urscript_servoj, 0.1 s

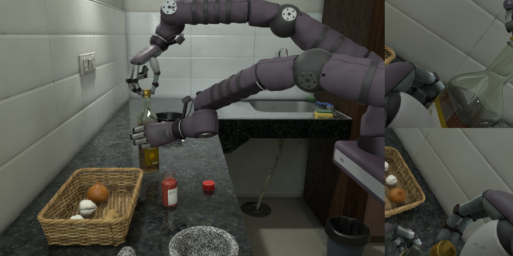R joints 6 47 4 43 -1 58 -39, 784 -324 289, 0 0 -100, 87 49 0, 23, tips 16 22 139, 24 59 140, 6 62 140, -9 32 66, -22 32 60. L joints -33 84 5 46 48 -23 14, 786 -329 142, 42 -83 -36, -89 -46 1, 55, tips 15 -8 140, 21 -78 141, 4 -78 141, -12 -78 136, -28 -74 121. Torso joints 590. Camera 642 752 467, -1 -96 -27, -100 1 0
servoj([0.1057, 0.8280, 0.0642, 0.7469, -0.0089, 1.0105, -0.6887]) # right
rq_move(203) # right
set_thumb([0.016, 0.022, 0.139]) # right
set_index([0.024, 0.059, 0.140]) # right
set_middle([0.006, 0.062, 0.140]) # right
set_ring([-0.009, 0.032, 0.066]) # right
set_little([-0.022, 0.032, 0.060]) # right
servoj([-0.5709, 1.4603, 0.0903, 0.8060, 0.8293, -0.4079, 0.2442]) # left
rq_move(132) # left
set_thumb([0.015, -0.008, 0.140]) # left
set_index([0.021, -0.078, 0.141]) # left
set_middle([0.004, -0.078, 0.141]) # left
set_ring([-0.012, -0.078, 0.136]) # left
set_little([-0.028, -0.074, 0.121]) # left
set_torso([0.590])

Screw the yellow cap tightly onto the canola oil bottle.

servoj([-0.1190, 0.7490, -0.2777, 1.0008, -0.0470, 0.7459, -0.2154]) # right
rq_move(237) # right
set_thumb([0.019, 0.057, 0.127]) # right
set_index([0.020, 0.041, 0.133]) # right
set_middle([0.006, 0.043, 0.132]) # right
set_ring([-0.009, 0.033, 0.063]) # right
set_little([-0.022, 0.033, 0.057]) # right
servoj([-0.5693, 1.4583, 0.0898, 0.8066, 0.8398, -0.4033, 0.2375]) # left
rq_move(165) # left
set_thumb([0.016, -0.043, 0.132]) # left
set_index([0.020, -0.056, 0.136]) # left
set_middle([0.004, -0.066, 0.137]) # left
set_ring([-0.012, -0.072, 0.135]) # left
set_torso([0.589])
